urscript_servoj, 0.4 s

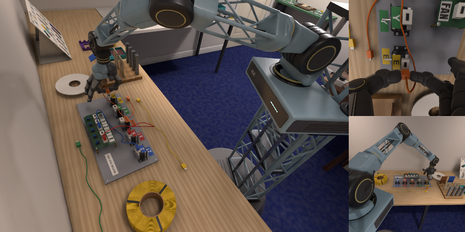R joints -8 73 -44 78 -119 -53 100, 822 -222 80, 3 4 -100, 89 45 5, 13, tips 0 -22 157, 30 97 175, 0 14 161, -30 97 175. Torso joints 665. Base. Camera 601 589 762, -14 -68 -72, -99 7 12
servoj([-0.1404, 1.2767, -0.7699, 1.3560, -2.0809, -0.9317, 1.7473])
rq_move(234)
set_thumb([0.000, -0.022, 0.157])
set_index([0.030, 0.097, 0.175])
set_middle([0.000, 0.014, 0.161])
set_ring([-0.030, 0.097, 0.175])
set_torso([0.665])
set_base([0.000, 0.000, 0.0000])

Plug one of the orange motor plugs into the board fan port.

servoj([-0.1655, 1.2072, -0.8015, 1.3839, -2.1207, -0.9792, 1.7219])
rq_move(255)
set_thumb([0.000, -0.017, 0.154])
set_index([0.030, 0.095, 0.176])
set_middle([0.000, 0.005, 0.156])
set_ring([-0.030, 0.095, 0.176])
set_base([0.000, 0.000, -0.0002])
